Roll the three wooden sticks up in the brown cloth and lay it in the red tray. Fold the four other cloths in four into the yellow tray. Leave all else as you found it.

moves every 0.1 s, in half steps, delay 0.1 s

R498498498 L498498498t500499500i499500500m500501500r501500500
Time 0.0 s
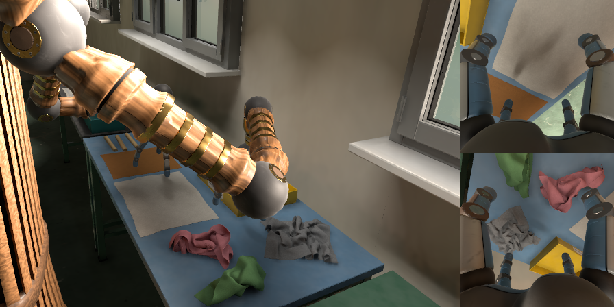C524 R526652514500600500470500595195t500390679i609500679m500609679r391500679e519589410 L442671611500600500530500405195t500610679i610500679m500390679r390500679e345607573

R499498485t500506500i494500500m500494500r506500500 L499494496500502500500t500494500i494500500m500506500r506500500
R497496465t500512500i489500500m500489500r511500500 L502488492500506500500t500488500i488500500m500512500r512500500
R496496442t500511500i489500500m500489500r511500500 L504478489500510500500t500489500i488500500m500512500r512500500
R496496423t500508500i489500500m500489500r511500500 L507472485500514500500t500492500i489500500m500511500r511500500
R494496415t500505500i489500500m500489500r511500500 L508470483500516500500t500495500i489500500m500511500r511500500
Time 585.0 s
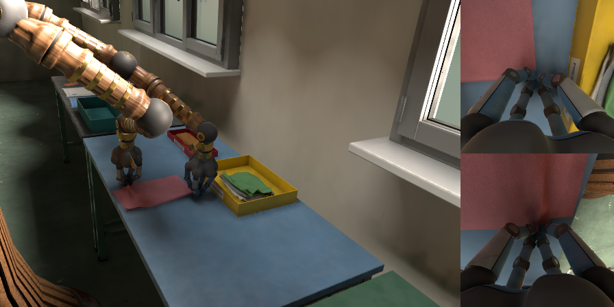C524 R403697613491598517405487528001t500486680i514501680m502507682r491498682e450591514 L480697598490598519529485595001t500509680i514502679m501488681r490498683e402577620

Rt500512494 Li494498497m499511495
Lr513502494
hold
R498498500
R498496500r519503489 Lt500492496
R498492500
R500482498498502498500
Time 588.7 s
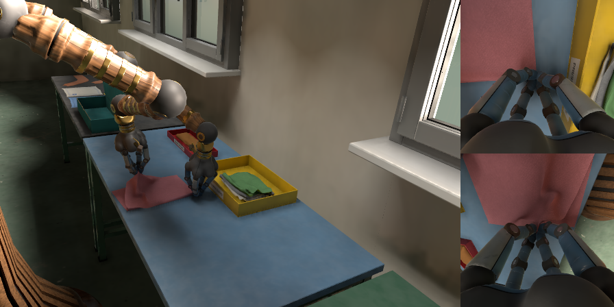C524 R415679606513599511403510521000t500486680i514500680m502506682r491497682e460577515 L480697599490598519529485595001t500509681i514502679m501488681r490498684e402577620

R483512511499502504500
R484514509501500504500
R486514509501500504500
R486514509499500504500
R486514509499500504500
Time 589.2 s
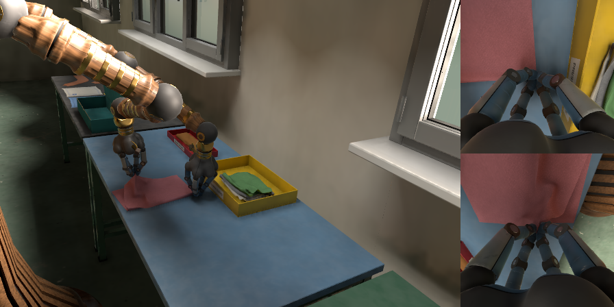C524 R411684608509599510403506522000t500486680i514500680m502506682r491497682e457580517 L480697599490598519529485595001t500509681i514502679m501488681r490498684e402577620

R486514509499500504500
R484516509499500504500
R484516509497500503500
R486518507497500503500
R486518507499500504500
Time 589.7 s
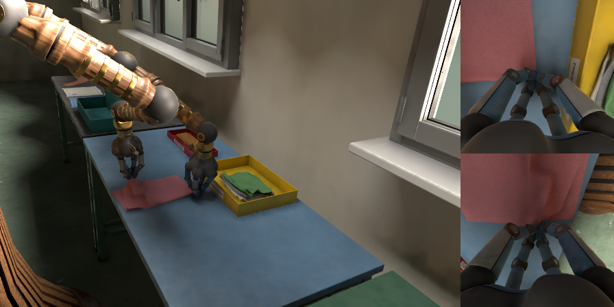C524 R407688611505600508403503522000t500486680i514500680m502506682r491497682e453583520 L480697599490598519529485595001t500509681i514502679m501488681r490498684e402577620

R488516508499500504500
R491516504497500505500
R494516501497498505500
R497516497497498503500
R500514490497498503500
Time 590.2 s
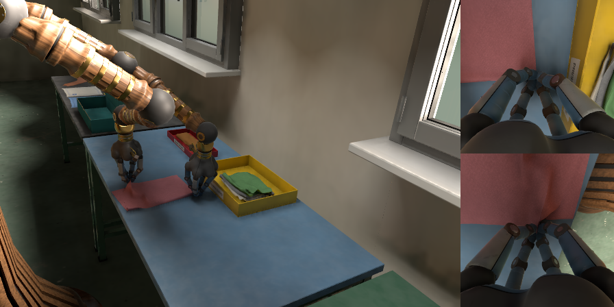C524 R405694612500600506402499521000t500486680i514500680m502506682r491497682e450586522 L480697599490598519529485595001t500509681i514502679m501488681r490498684e402577620

R502512482495498503500
R506508481496496501500
R506502481496496499500e506490501
R506500481497496497500
R504500482497496497500
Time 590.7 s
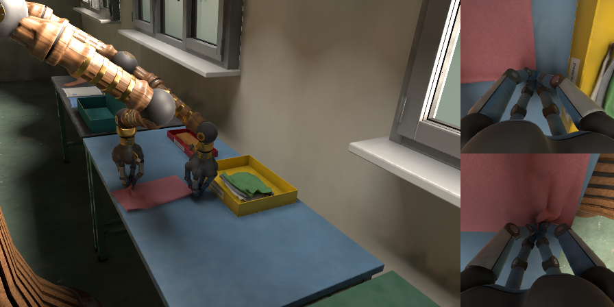C524 R407696608499600502402499518000t500486680i514500680m502506682r491497682e451586521 L480697599490598519529485595001t500509681i514502679m501488681r490498684e402577620

R501500486496498499500
R502498490
hold
hold
hold
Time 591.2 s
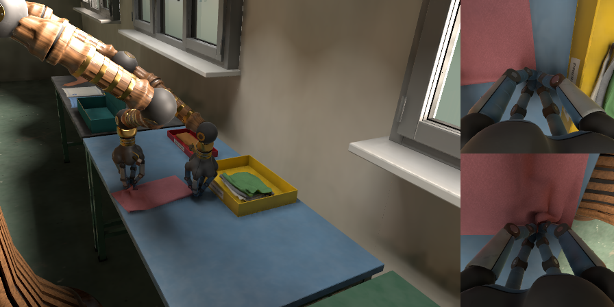C524 R408696605500600500401500517000t500486680i514500680m502506682r491497682e452585520 L480697599490598519529485595001t500509681i514502679m501488681r490498684e402577620

hold
R495498497i483500491m498482491r518503490
R493498496t500503496i493500494m498494496r507503494
R491498496t500487499i513500499m498516499r486503498
R491498496t500476499i521500501m499530499r474503499
R491498496t500478500i522500500m499533497r473503499
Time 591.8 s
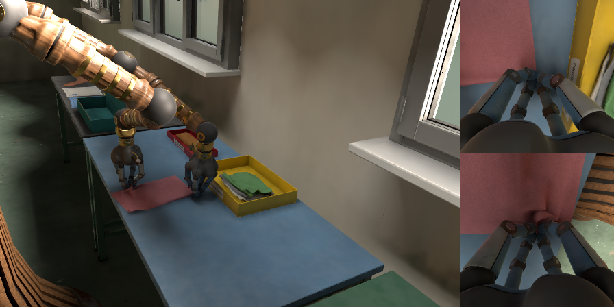C524 R406696604500600500401500517010t500479679i519500678m501509682r485498679e452585520 L480697599490598519529485595001t500509681i514502679m501488681r490498684e402577620

R491498496t500486500i517500500r480501500
R493498494r490500499
R493498494i504500500
R491498496
R491498496
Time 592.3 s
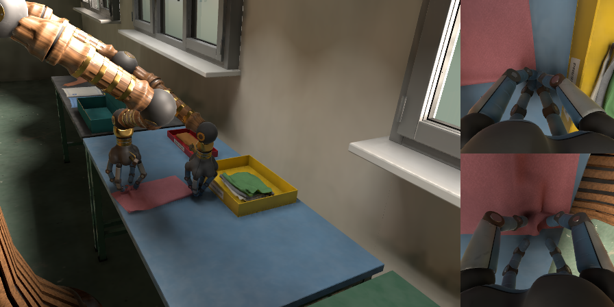C524 R405696603500600500401500517060t500460679i540500679m500540679r461500679e452585520 L480697599490598519529485595001t500509681i514502679m501488681r490498684e402577620

R491498496m500500499
R493498496
R493498496
R493500496
R495500497
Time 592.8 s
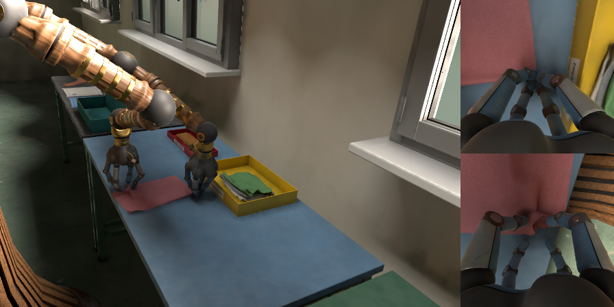C524 R403695602500600500401500517060t500460679i539500679m500539679r461500679e452586520 L480697599490598519529485595001t500509681i514502679m501488681r490498684e402577620

hold
hold
hold
R492498498 L496494499498500500500t500493496i495498497m499510494r512502494
R486498499 L496490499496500499500t500508500i507498500m499497498r498502500
R484500499 L496490501497500497500t500533503i530498502m499468503r471502502
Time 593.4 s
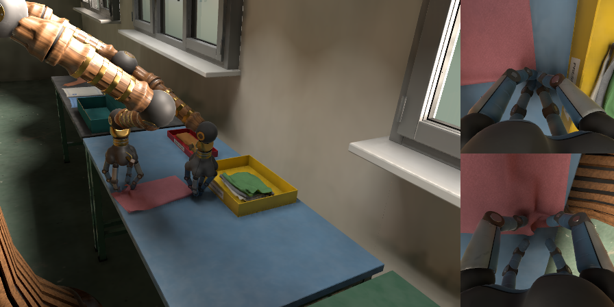C524 R401696602500600500401500517060t500460679i540500679m500539678r461500679e451586519 L480696598490598518529486595001t500509681i514502679m502488681r491498683e402577620

R484500499 L496490501497500497500t500546499i547498502m498460500r453501498
R482500498 L496490499497500497500t500540498i535499500m499457499r454500495
R482500498 L498490500496500499500t500520496i521499498m499475496
R484500499 L496492499494500499500t500507497r485500496
R484498497 L496492501495500497500t500502499
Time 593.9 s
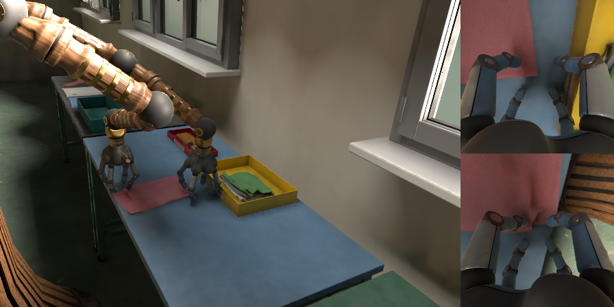C524 R397696602500600500401500517060t500460679i540500679m500540678r461500679e450587520 L480694598492599514529489595096t500558680i557500679m500443680r444500680e400576626

R484498499 L496490501497500497500i502500500
R484500499 L496490499497500497500r499500500
R484500497 L498490500496500499500
R484500497 L498492500496500499500
R484500499 L496492499497500497500
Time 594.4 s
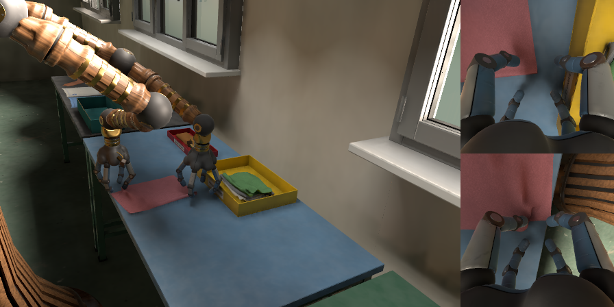C524 R393696601500600500401500517060t500460679i539500679m500540678r461500679e449588521 L479692599494599510528492596099t500560679i560500679m500440679r440500679e398576631

R486500499 L496492499497500497500
R490500498
L498496500498500500500
hold
hold
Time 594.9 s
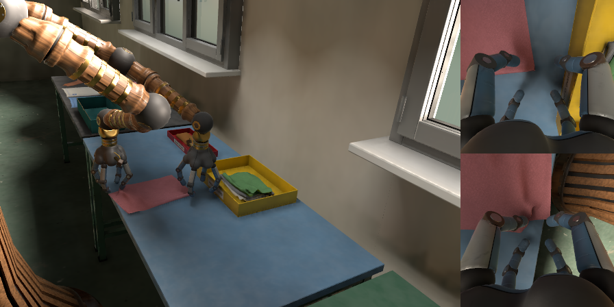C524 R391696601500600500401500517060t500460679i540500679m500540678r461500679e448589522 L479691599495600508528494596099t500560679i560500679m500440679r440500679e397576634

R500498500
hold
L497498497
hold
L498498498
hold
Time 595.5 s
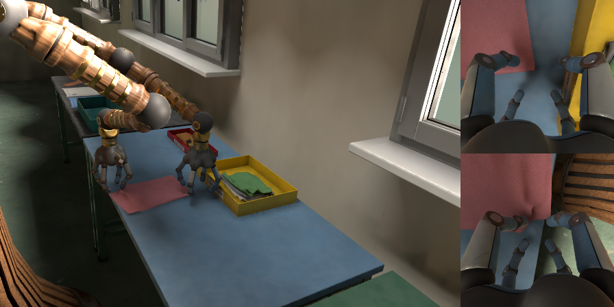C524 R391696601500600500401500517060t500460679i540500679m500540678r461500679e448589522 L479691598495600508528494596099t500560679i560500679m500440679r440500679e397576634

hold
hold
R497478497t500494500i506500500m500506500r494500500 L494484501498500500500
R495458495t500489500i512500500m500512500r488500500e518478502 L489468504497498497500
R496450489t500485500i516500500m500516500r484500500 L485464511495498497500
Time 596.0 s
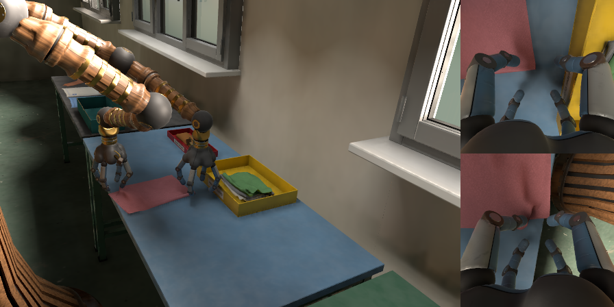C524 R391693601500600500401500517066t500457679i542500679m500542678r458500679e448589522 L479689598496600507528495596099t500560679i560500679m500440679r440500679e396576635

R500452482t500486500i515500500m500515500r485500500 L478468518493498496500
R513462470r490500500 L473476531495496497500e473492551
R522476456 L468486542496498499500e469494549
R533484442 L465492550496498499500e463500547
R539488433 L461496557496498499500e457502550
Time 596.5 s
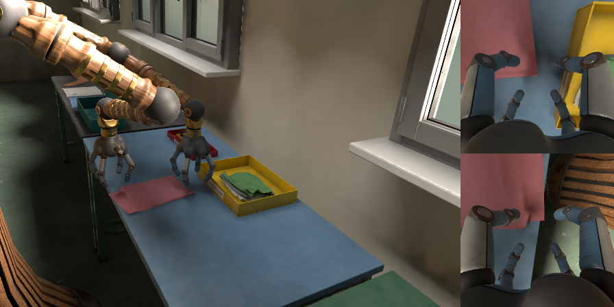C524 R395683593500600500401500517099t500440679i559500679m500559679r441500679e455583516 L472682607499600502526498597099t500560679i560500679m500440679r440500679e388573650

R541494433 L459496557e455502548
R542496439 L456496552498498500500e456502544
R544498446 L450498551e454500543
R551500452 L445498548500496502500
R555500454 L442498543500496502500
